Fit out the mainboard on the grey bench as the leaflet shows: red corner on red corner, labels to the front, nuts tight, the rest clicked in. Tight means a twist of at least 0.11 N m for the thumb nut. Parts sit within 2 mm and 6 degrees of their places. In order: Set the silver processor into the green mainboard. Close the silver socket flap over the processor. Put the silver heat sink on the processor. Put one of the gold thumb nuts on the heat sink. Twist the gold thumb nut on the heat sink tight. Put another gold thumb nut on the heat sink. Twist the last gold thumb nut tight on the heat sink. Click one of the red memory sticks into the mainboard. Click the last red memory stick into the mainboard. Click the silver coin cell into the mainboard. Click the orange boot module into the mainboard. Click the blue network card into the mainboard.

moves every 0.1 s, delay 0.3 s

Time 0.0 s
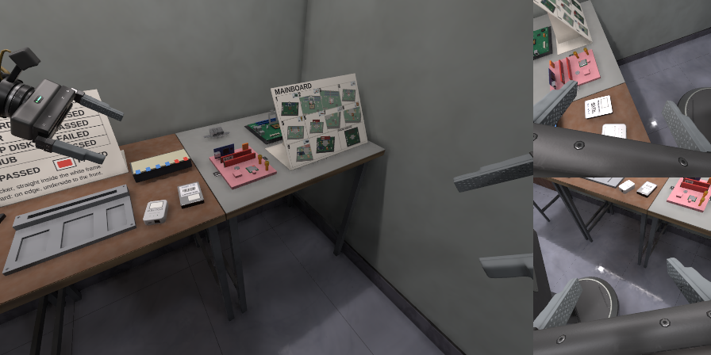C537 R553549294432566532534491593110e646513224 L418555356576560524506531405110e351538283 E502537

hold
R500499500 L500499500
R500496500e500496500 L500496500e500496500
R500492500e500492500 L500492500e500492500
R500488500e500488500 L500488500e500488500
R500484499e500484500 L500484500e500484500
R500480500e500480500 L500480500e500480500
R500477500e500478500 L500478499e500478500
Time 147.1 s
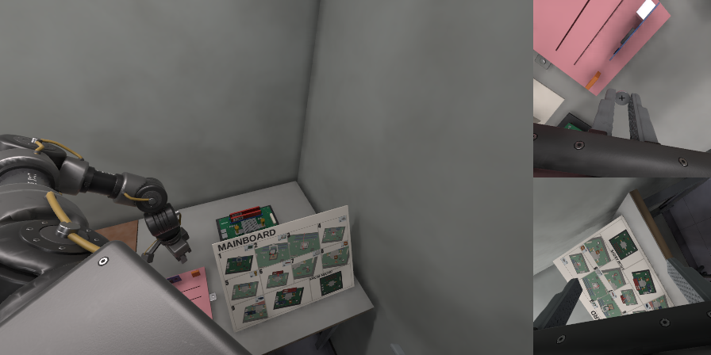C543 R561662270494551586484584449110e578630146 L425684351500600499428501569018e382574337 E534543

L558500521501510501500e545518525
L564500511501510501500
L564499508500509500500
L565499508500509500500
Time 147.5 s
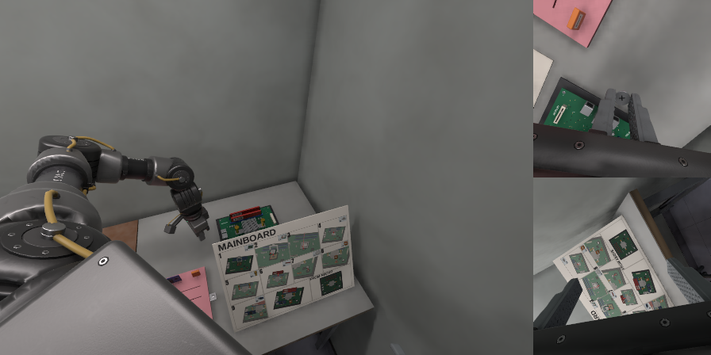C543 R561662270494551586484584449110e578630146 L443684367500600499439500580018e397580346 E534543

L564500508500510500500
L564500508500510500500
L564501508500509500500
L563503508501509500500
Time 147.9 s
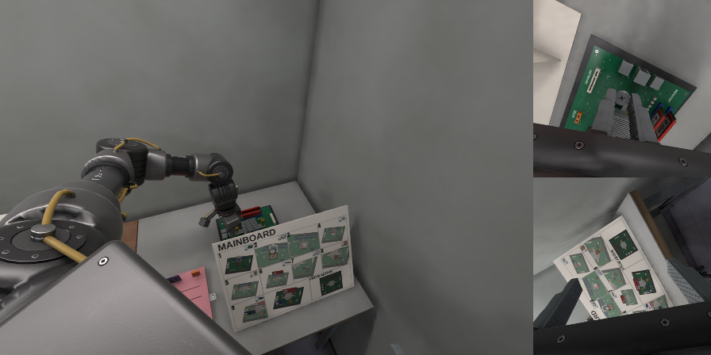C543 R561662270494551586484584449110e578630146 L470684371500600499451500587018e419587354 E534543

L560508507501509500500
L548518506501507500500
L533528504501505500500
L517530502
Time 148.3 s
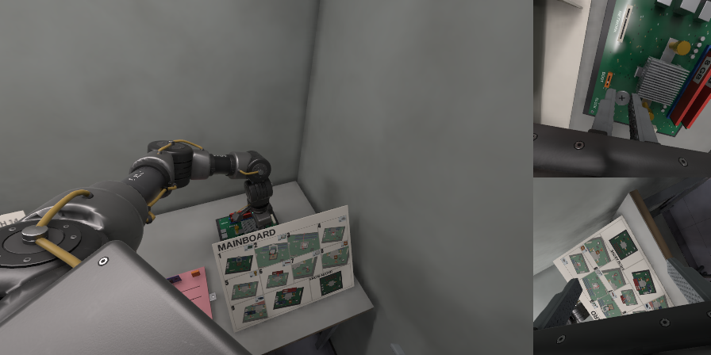C543 R561662270494551586484584449110e578630146 L496686374500600499463500593018e444591357 E534543

L505525501
L499515500
hold
hold
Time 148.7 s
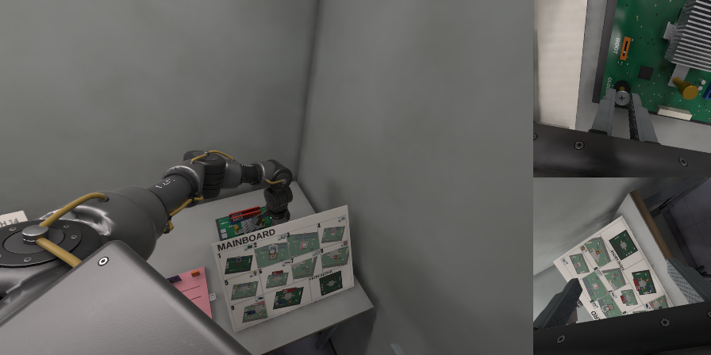C543 R561662270494551586484584449110e578630146 L505697375499600500467500595018e458596353 E534543

hold
L500502500
L499503500499500500500
L499504499
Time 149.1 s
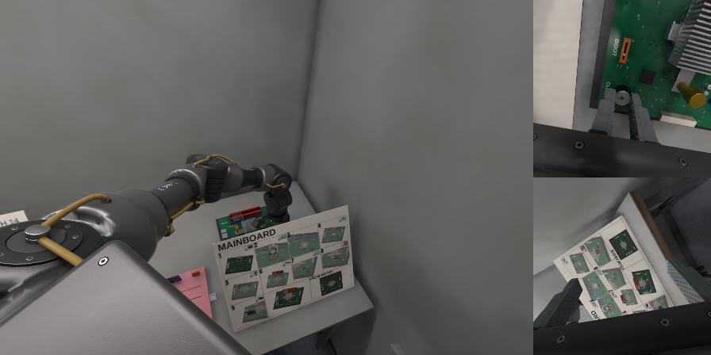C543 R561662270494551586484584449110e578630146 L505698375500600500467500594018e458597352 E534543

L500503500
L500503500
L500502500
hold
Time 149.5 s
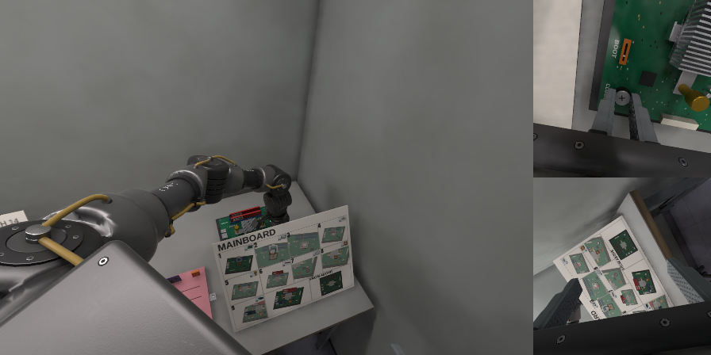C543 R561662270494551586484584449110e578630146 L505700375500600499467501595018e459598352 E534543

hold
hold
L500500500500500500510
L500500500500500500505
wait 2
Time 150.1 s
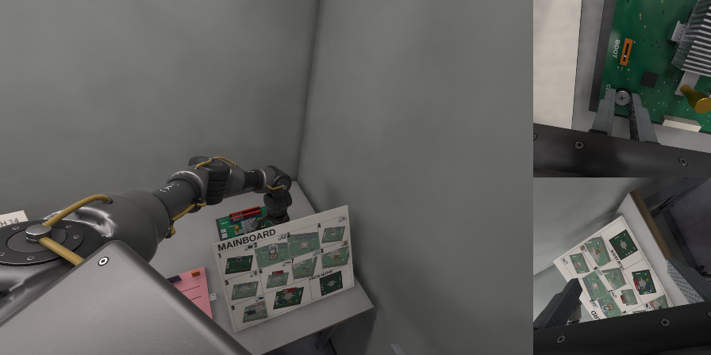C543 R561662270494551586484584449110e578630146 L505700375500600499467500595018e460598352 E534543

hold
hold
L500498500e500496502
L500495500
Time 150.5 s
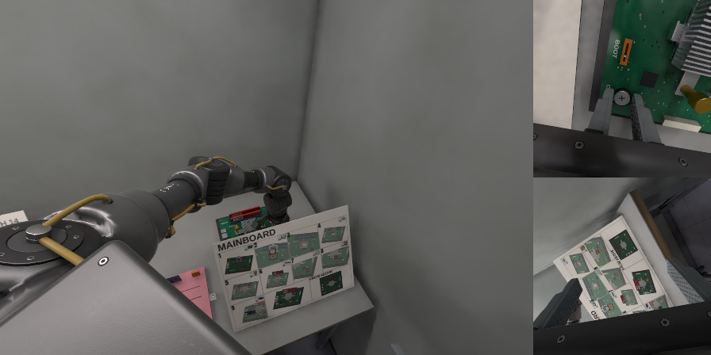C543 R561662270494551586484584449110e578630146 L505700375500600499467500595023e460598352 E534543

L500494501500500500485
hold
hold
hold
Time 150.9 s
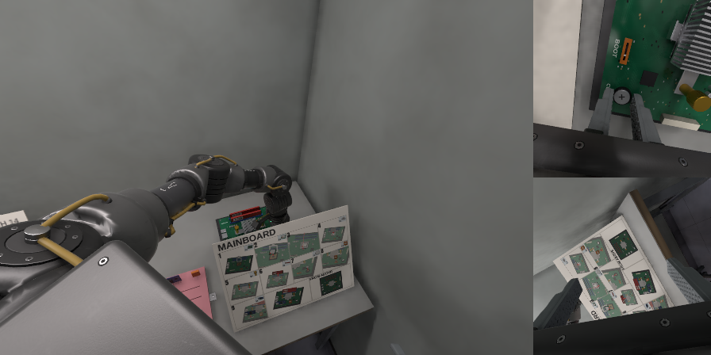C543 R561662270494551586484584449110e578630146 L505699375500600500467500595023e459597352 E534543

hold
hold
L500501500
L499504499
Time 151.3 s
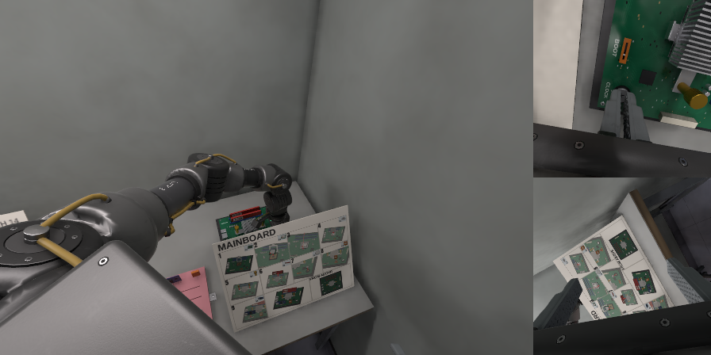C543 R561662270494551586484584449110e578630146 L505698375500600499467501594006e459597352 E534543

L499506499
L500508500
L500509500
L500511500
hold
